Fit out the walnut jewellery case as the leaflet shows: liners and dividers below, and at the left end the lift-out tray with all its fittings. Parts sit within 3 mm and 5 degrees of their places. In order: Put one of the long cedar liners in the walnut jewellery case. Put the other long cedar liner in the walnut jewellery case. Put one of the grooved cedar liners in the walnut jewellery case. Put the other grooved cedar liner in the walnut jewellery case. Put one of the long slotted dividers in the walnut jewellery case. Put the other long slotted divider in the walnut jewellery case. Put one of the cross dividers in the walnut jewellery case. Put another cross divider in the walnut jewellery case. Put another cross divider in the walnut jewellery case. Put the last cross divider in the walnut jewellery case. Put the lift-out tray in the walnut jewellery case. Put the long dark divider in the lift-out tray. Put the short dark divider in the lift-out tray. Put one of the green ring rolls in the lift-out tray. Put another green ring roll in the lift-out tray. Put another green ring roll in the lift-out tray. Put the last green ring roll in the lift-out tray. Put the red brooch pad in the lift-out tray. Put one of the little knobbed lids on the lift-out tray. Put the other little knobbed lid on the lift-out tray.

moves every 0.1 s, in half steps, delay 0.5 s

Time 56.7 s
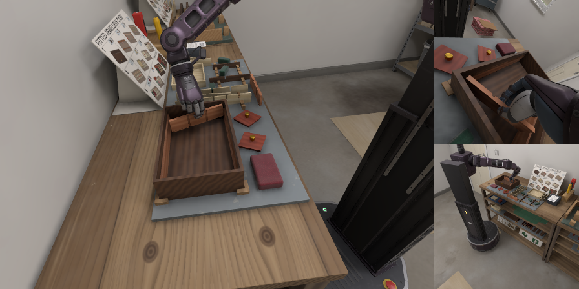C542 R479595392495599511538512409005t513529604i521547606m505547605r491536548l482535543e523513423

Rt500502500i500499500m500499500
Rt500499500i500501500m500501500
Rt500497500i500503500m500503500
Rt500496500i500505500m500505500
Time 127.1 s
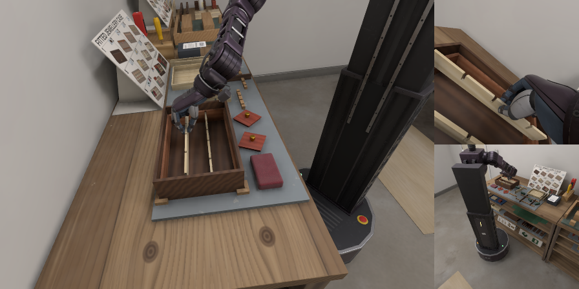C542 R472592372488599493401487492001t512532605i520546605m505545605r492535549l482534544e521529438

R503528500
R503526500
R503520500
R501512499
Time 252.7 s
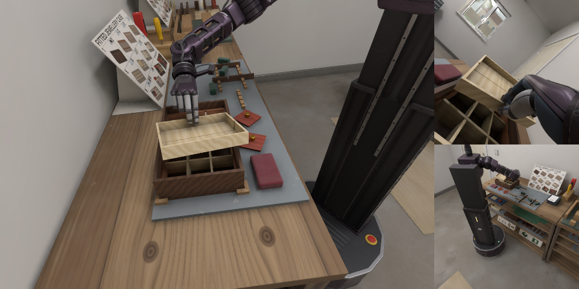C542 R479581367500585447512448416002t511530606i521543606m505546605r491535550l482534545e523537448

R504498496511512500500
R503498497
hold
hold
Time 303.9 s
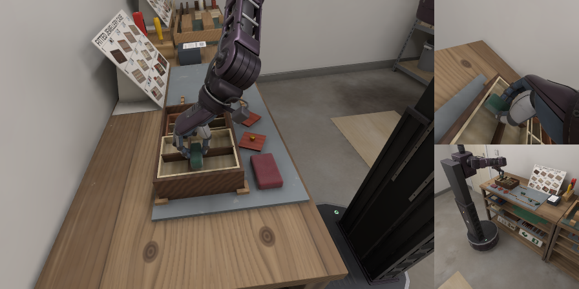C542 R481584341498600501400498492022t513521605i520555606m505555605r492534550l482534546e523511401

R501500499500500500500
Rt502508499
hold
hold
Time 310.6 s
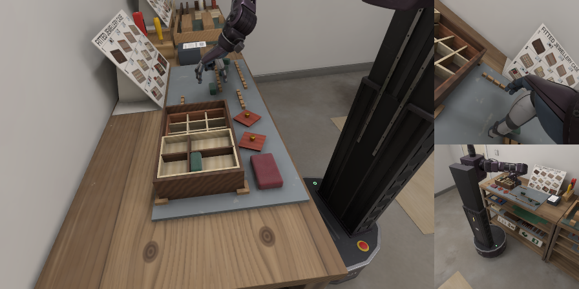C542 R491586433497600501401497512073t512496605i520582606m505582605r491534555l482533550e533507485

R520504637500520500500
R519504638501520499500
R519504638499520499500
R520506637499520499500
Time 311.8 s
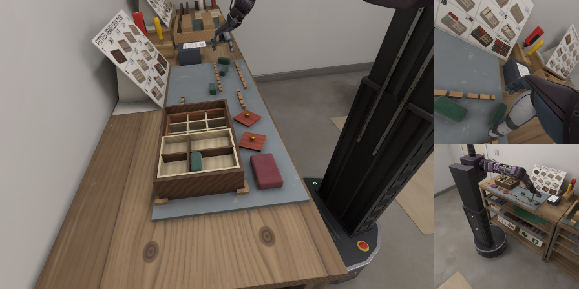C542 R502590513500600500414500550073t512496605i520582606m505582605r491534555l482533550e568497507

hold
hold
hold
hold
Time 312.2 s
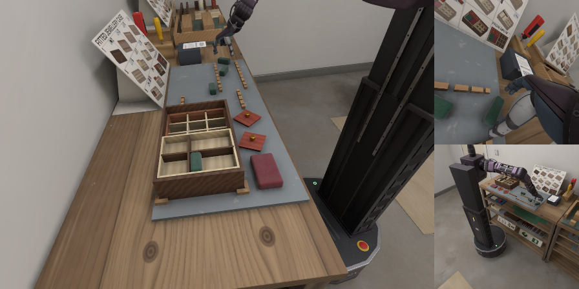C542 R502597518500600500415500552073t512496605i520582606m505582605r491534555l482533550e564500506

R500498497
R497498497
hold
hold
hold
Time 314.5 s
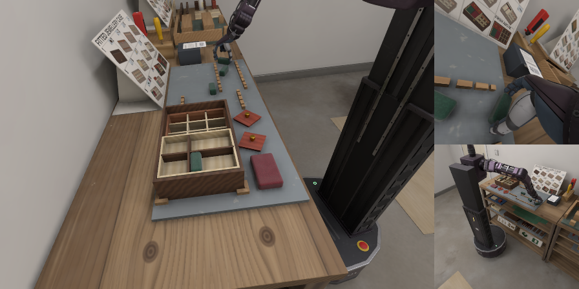C542 R502604518500600500415500553064t512500605i520577606m505577605r491534555l482533550e559504504

Rt500502500i500501500m500499500
Rt500508500i500501500m500497500r500500499l501500499
Rr500500498l501500498
R500484497t500505501i500498500
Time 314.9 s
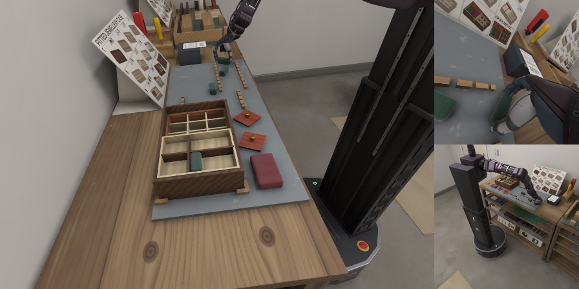C542 R502604518500600500415500553059t513502605i520573606m505573606r491534555l482533550e559504504

R500458497i500497500m500496500r500500498l500500498
R500426494r500500498l500500498
R502402493501498501500t500505500r500500498
R501404469500488500500
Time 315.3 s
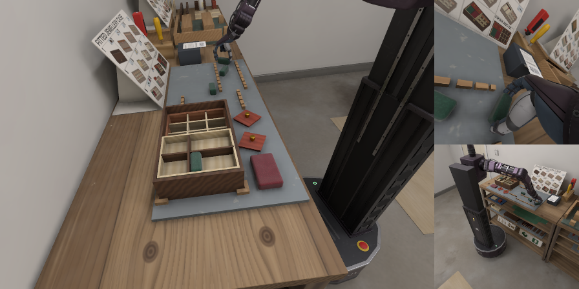C542 R502604518500600500415500553058t513502605i520574606m505573605r491534555l482533549e559504504

R497426432500476500500
R491456396500464500500
R489480379500456500500
R489496374500454500500
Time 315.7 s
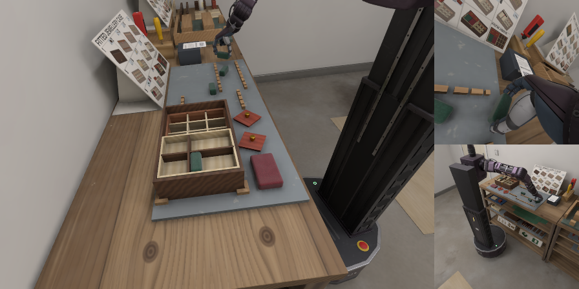C542 R501594517500600500415500553058t513502605i520573606m505572606r491534552l482533547e563500506

R489500371500454500500
R491502369500454500500
R491500369499454499500
R491500372499454499500
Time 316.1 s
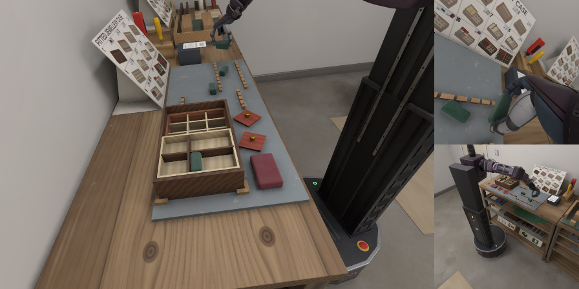C542 R501581504500600500407499538058t513502605i520573606m505572606r491534551l482533546e573495509

R491500372500454500500
R491500372500454500500
R491500369500454500500
R491500372500454500500e429520462
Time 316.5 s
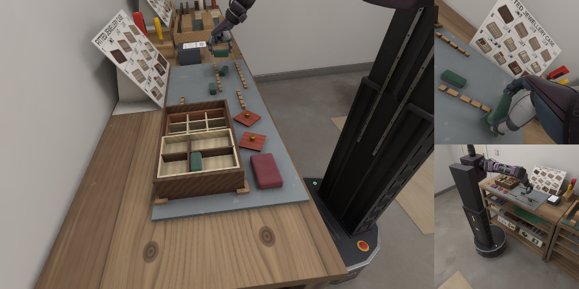C542 R499581476500600500400500504058t513502605i520573606m505572606r491534551l482533546e566497507

R489500374500456500500e427518456
R491500372500454500500e421512448
R492500371499454499500e423514441
R491500372500454500500e423508435
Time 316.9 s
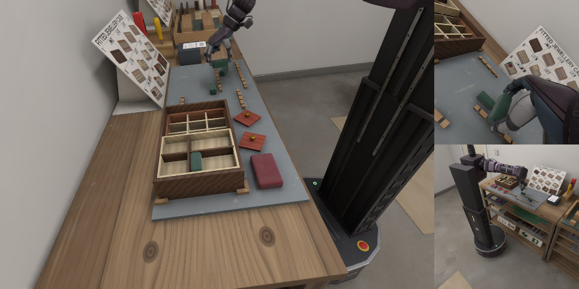C542 R497582454500600501403500476058t513502605i520573606m505572606r491534551l482533546e558500504

R491500372500456500500
R492500374500456500500
R492498371500454500500
R492498371500454500500
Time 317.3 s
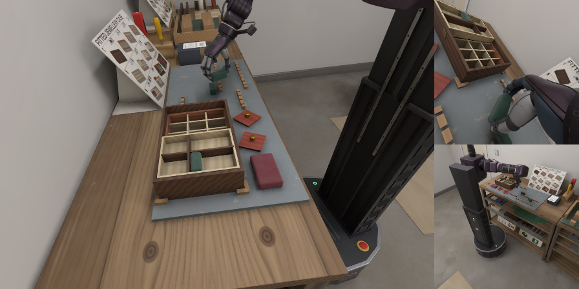C542 R495582427500600501417500445058t513502605i520573606m505572606r491534551l482533546e540505492

R492498374500454500500e435480386
R492500371500454500500e440464373
R491498372500454500500e452470369
R489498374500456500500e468494374
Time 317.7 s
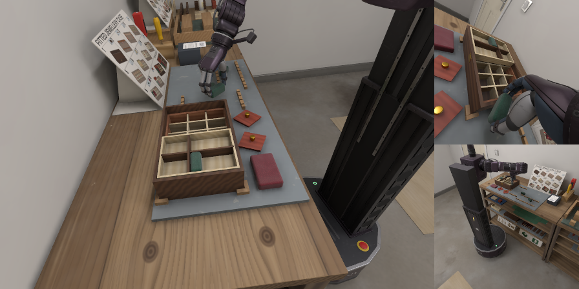C542 R493582405500600501434501425058t513502605i520573606m505572606r491534551l482533546e529506481

R489498374499456501500e486528393
R493500375499456501500
R496500381500456500500
R497498394500462500500
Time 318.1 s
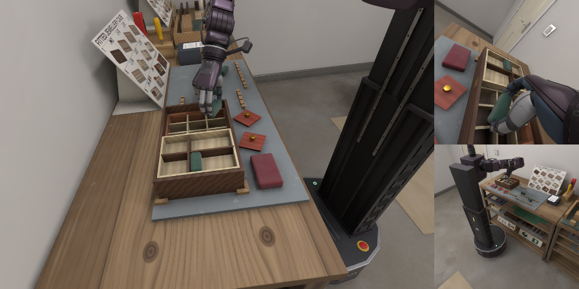C542 R492582380500600501460501408058t513502605i520573606m505572606r491534551l482533546e516502458

R498498412499468501500
R498498439499478501500t501505500i499498500r500501499l500501499
hold
hold
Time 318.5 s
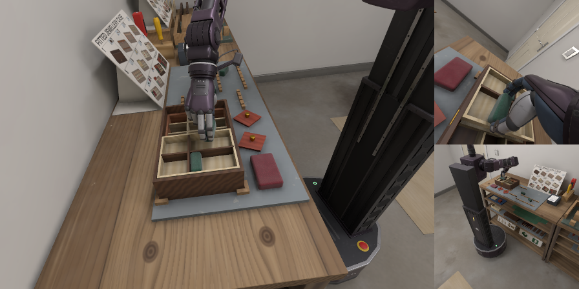C542 R489582356500600502489502401058t513502605i520573606m505572606r491534551l482533546e512506436

hold
R501500501
R501500499
hold
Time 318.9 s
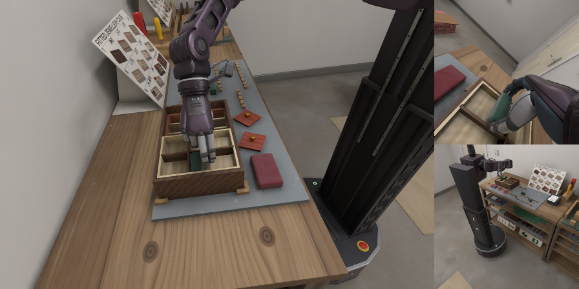C542 R489582341500600501508501400058t513502605i520573606m505572606r491535551l482534546e515515418

hold
hold
hold
hold
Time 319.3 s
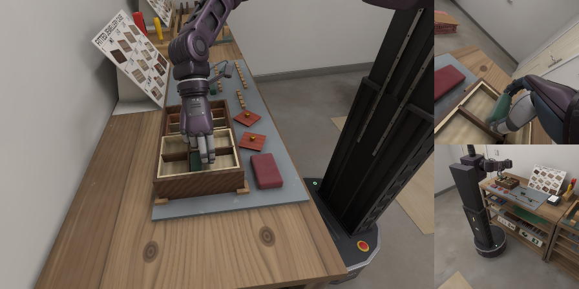C542 R488582341500600501508501400058t513502605i519573606m505572606r491535550l482534545e516515417

R503498500
Rt499505500i500498500m500497499
R504500502
R503500500
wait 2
R503512497500498500500
R503524497499498499500
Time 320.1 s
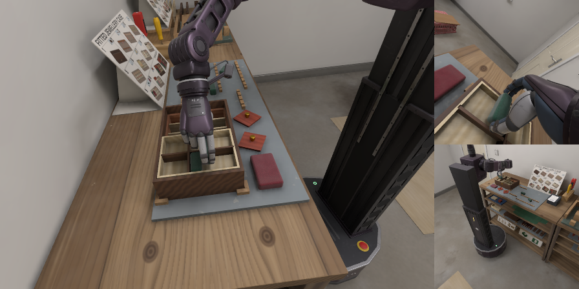C542 R489582341500600501508501400058t513502604i519573606m505572605r491535550l482534545e516515417

R500532497499498499500
R497528497
R499518499
hold
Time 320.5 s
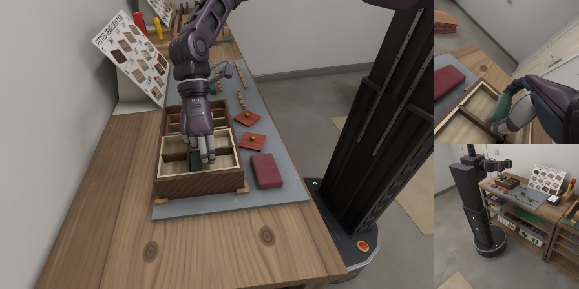C542 R489582341500600501508501400058t513502604i519573605m505572605r491535550l482534545e516515417

hold
Rt500504500i500499500m500498500
Rt500501500m500499500
Rt500499500i500501500m500501500
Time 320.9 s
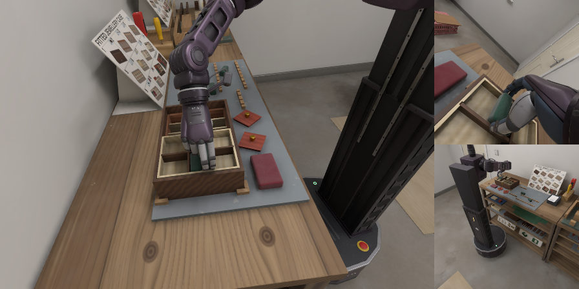C542 R488588341501600500510500400058t513502604i519573605m505572605r491535550l482534545e518520415

Rt500497500i500503500m500503500
Rt500497500i500504500m500504500
hold
Rt501500500
Rt500501500
Rm500502501
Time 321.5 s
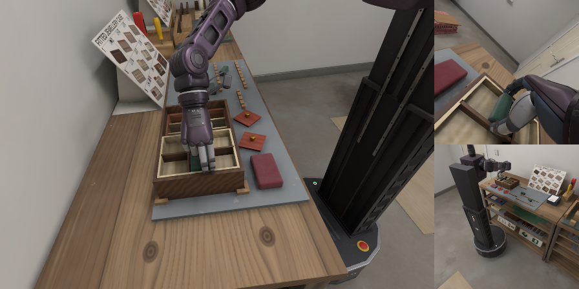C542 R488588341500600500510500400059t513501604i520573605m505573605r491535550l482534545e518521414

Ri500501500m500503500r500500501l500500501
Rm500502500
hold
hold
R504480516t500497500i500505500m500504500r500500501l500500501e486478526
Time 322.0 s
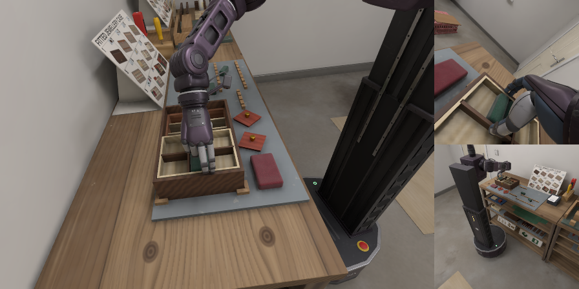C542 R488588341500600500510500400065t513499604i520577605m505576605r491535550l482534545e518521414

R506464536500502500500r500499503
R508468577500508500500l500500501
R512486609500512500500r500499503l500500501
R515500634500512500500l500500501e492474633
R516502638500512500500e506474633
R516502638500514500500l501499502e517478627
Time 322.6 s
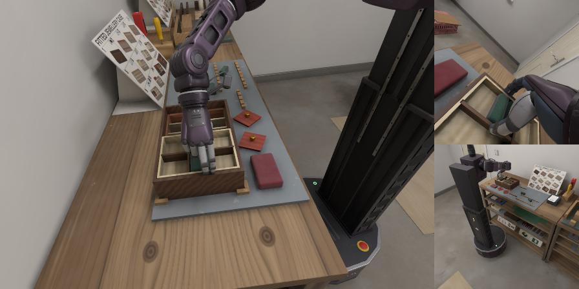C542 R488588341500600500510500400068t513499604i520579606m505579605r491535551l481534546e517520415

R518504637500514497500e529480626
R515502636500512497500e538484617
R515504639501512499500
R515502639500514500500
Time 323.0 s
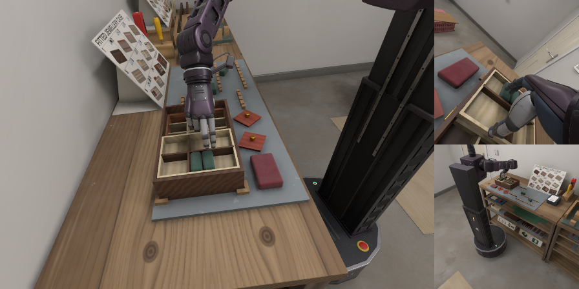C542 R489584360500600500503500400074t513496604i520583605m505582605r492534555l481534548e513513437

R516504638500514500500
R515502636500514500500
R516504638501512499500e572488583
R515504636501512499500
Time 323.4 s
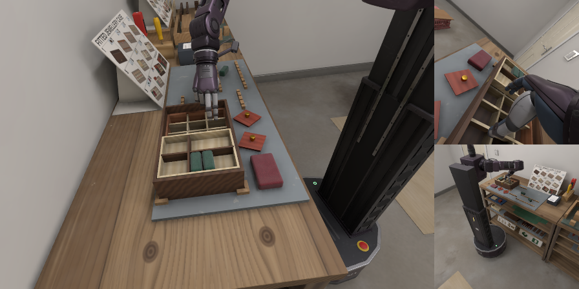C542 R492585387500600500494500400074t513496604i520583605m505582605r492534555l482533550e518508462

R515504639501514499500
R513502638500514500500
R515502639501514501500
R515504639501512501500
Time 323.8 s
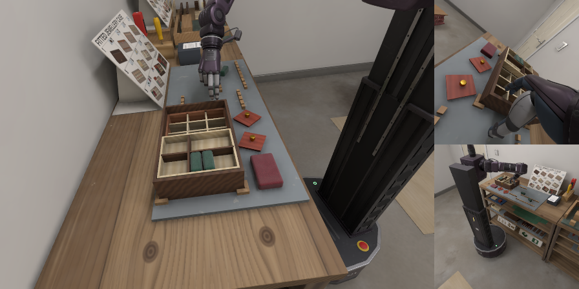C542 R494585415500600499485499401074t513496604i520583605m505582605r492534555l482533550e531508483

R515504636501512499500
R512504636501514499500
R513504635500514500500
R512514622501512501500
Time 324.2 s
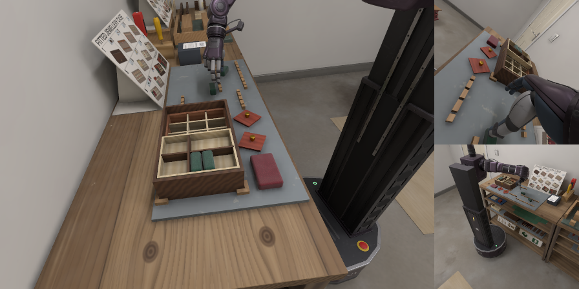C542 R497586442500600499476499403074t513496604i520583605m505582605r492534555l482533550e545505496

R510528605501510501500
R506548562
R502556523
R500542500
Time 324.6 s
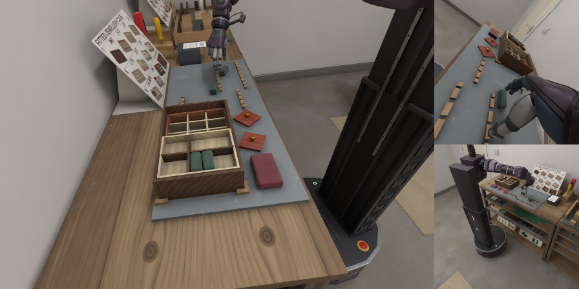C542 R499587469500600500467500405074t513496604i520583605m505582605r492534555l482533550e556503502

R500518497
hold
hold
hold
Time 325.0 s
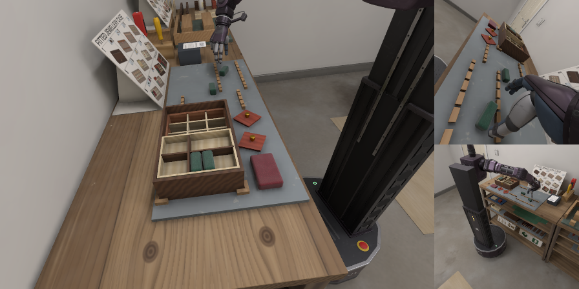C542 R501592490500600499461499408074t513496604i520582605m505582605r492534555l482533550e557505503

hold
hold
hold
hold
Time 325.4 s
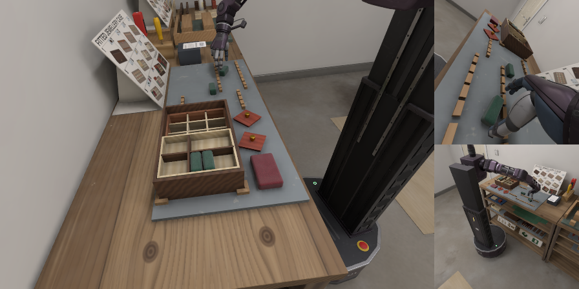C542 R501597490500600500461500408074t513496604i520582605m505582605r492534555l482533550e554509501

R502498496
hold
R499498496
hold
R500500497
hold
R504512499
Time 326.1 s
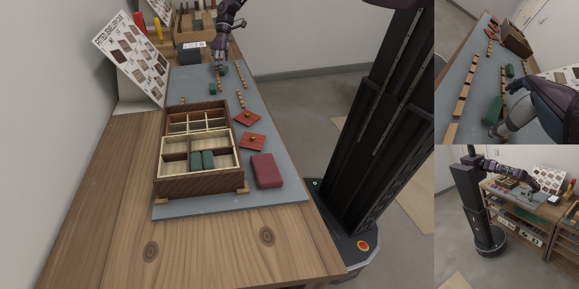C542 R501597490500600500461500408074t513496604i520582605m505582605r492534555l482533550e555508501

R506532497500502500500
R507538499
R504526499
hold
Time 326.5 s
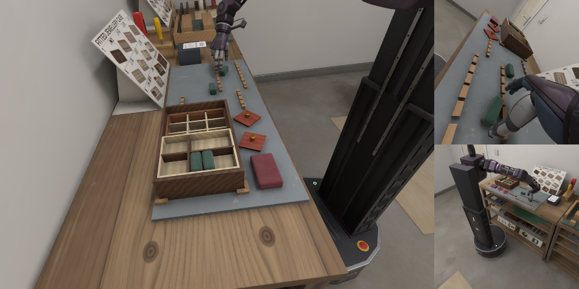C542 R501597490500600500461500408074t513496604i520582605m505582605r492534555l482533550e554509501

hold
R500496497501500499500
hold
R501498499
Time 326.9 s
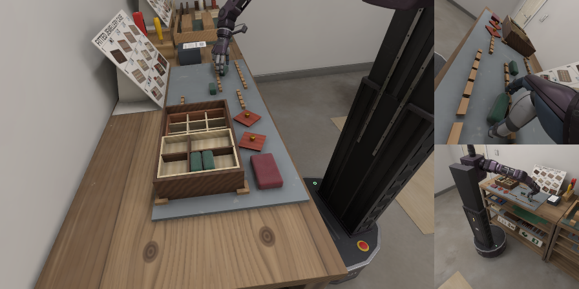C542 R502603490500600500460500408074t513496604i520582605m505582605r492534555l482533550e553512499

Rt500507501i500496500m500494501
R501502499
R500504497t500506500i500496500m500495500
Rt500503500i500496500m500495500
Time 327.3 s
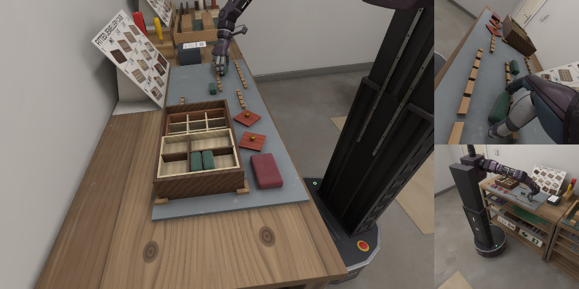C542 R502603490500600500460500408074t513496604i520582605m505582605r492534555l482533550e553513499

Rt500503500i500496500m500495500
Rt500504500i500496500m500495500
R500494497t500499500i500496500m500501500
R500470497i500496500e517488512
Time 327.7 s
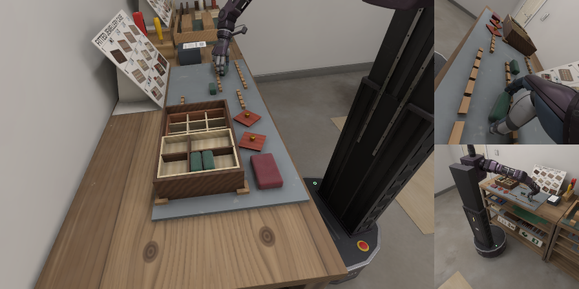C542 R502603490500600500460500408064t513502605i520579606m505577606r492534555l482533550e553513499

R502440496t500502500i501500500m500499500
R503408494t500508500i501500500m500496499r500500498l500500499
R501394480499498501500l500500498
R499412443499494501500t500506500i499498500r500500497
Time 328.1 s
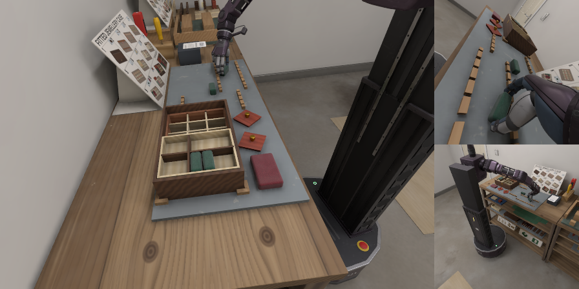C542 R502604490500600500460500408059t513503605i520575605m505574606r492534555l482533550e553513499

R495444404500490500500i499497500l501500498
R493474375499488499500m500496500r500500498l501501498
R491490367499488499500r500501498
R492498362499488499500
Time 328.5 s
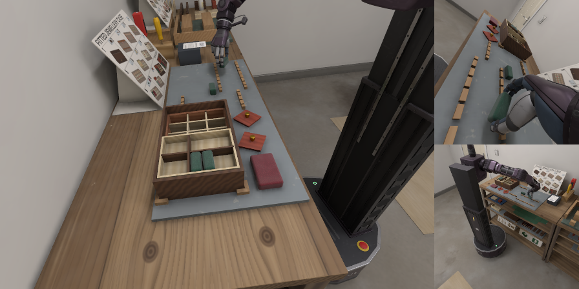C542 R502591490500600500460500408058t513503605i520574605m505574605r492534555l482533549e557507503

R494500364500488500500
R495498363499486501500
R495498363499486501500
R494498364500488500500e439530458
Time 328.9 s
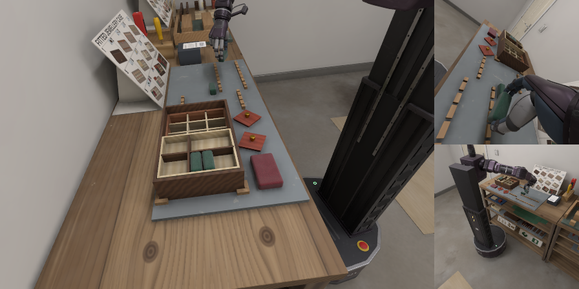C542 R501581471500600500467500406058t513504604i520574605m505574605r492534552l482534547e560501505

R495500365500488500500e434530449
R495498365500488500500e431530441
R496500367500488500500e433532434
R495498365500488500500e432530424
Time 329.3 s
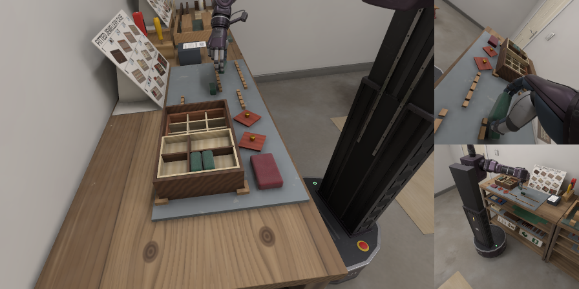C542 R500581445500600500475500403058t513504604i520574605m505574605r492534551l482534546e553506501

R495500365500486500500e435530416
R495498365499488501500e438524410
R495498365499488501500e443524403
R495498365499488501500
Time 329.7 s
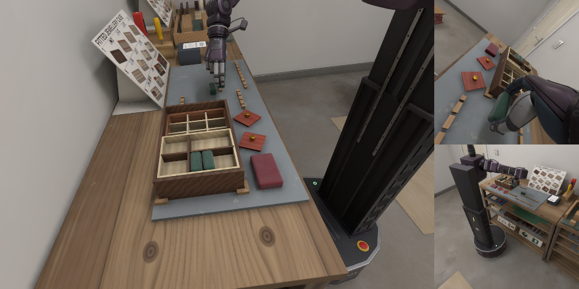C542 R498581420500600500483500401058t513503604i520574605m505574605r492534551l482534546e541512491

R495498365500486500500
R497498364500486500500
R496498367500488500500
R496498372500488503500
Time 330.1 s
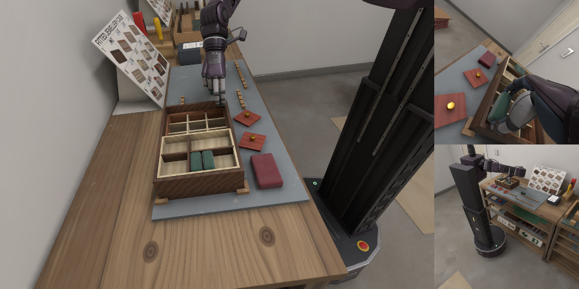C542 R497581393500600500491500400058t513503604i520574605m505574605r492534551l482534546e528518475

R496498381500490503500e489502382
R498498398499490501500e497500394
R499498419499492501500
R502498452
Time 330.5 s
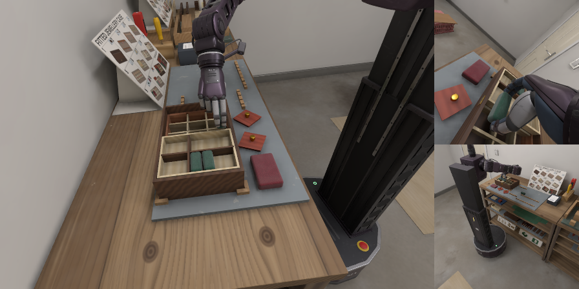C542 R496581367501600500501500400058t513503604i520574605m505574605r492534551l482534546e519522453

hold
hold
R501500501
R500500500
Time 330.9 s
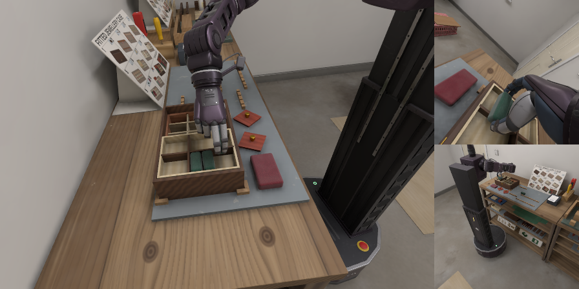C542 R495581346501600500508500400058t513504604i520574605m505574605r492534551l482534546e517523430

hold
hold
hold
hold
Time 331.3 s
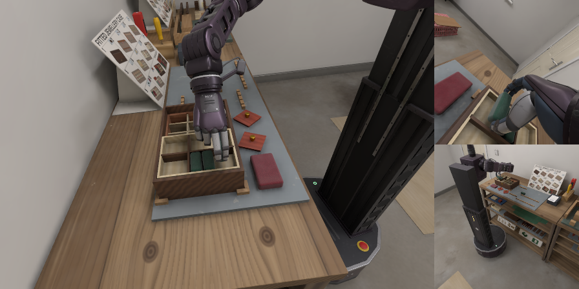C542 R495581342500600500509500400058t513503604i520574605m505574605r492534551l482534546e517523423

hold
hold
R503500500
hold
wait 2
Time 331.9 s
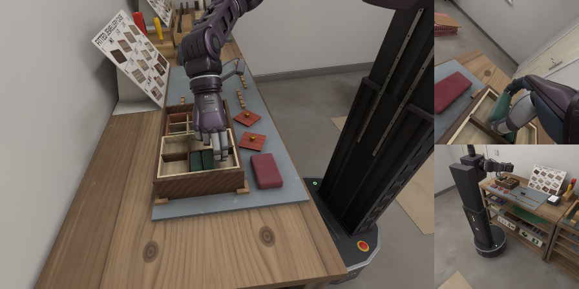C542 R495581342500600500509500400058t513503604i520574605m505574605r492534551l482534546e517523423

R503514500
R501528499
R499536499
R493530498t501506500m500497500
R496518498
hold
R501500499
hold
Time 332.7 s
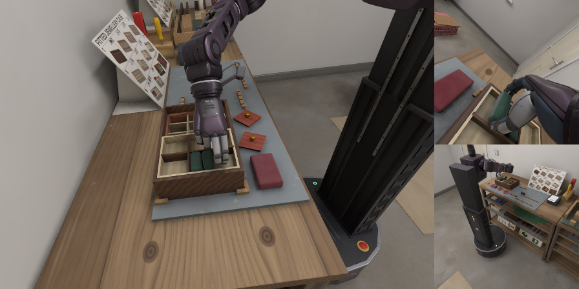C542 R495585342500600500509500400058t513503604i520574605m505574605r492534551l482534546e518525423

hold
Rt500503500i500499500m500499500
Rt500501500i500500501m500500501
Rt500498500i500502500m500502500
Rt500496500i500504500m500504500
